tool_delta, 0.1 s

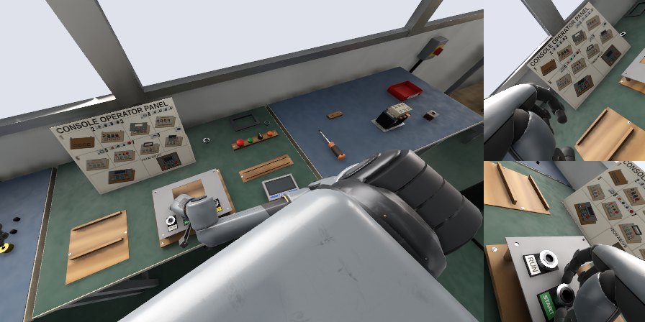R -203 661 186, 0 100 2, -85 -1 52, 19, tips 17 22 108, 26 71 109, 6 44 70, -13 42 62. L -531 425 30, 0 100 0, 14 0 -99, 19, tips 18 -21 108, 26 -70 109, 6 -44 75, -13 -40 67. Base. Head -33 57. Camera 715, 0 84 54, 100 0 0

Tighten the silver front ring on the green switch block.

R500502499499502443500t500500500i500500499m500500505r500499503 L500499500500500500501t501500500i500500500m500500500r500500500 B500500500 E500500
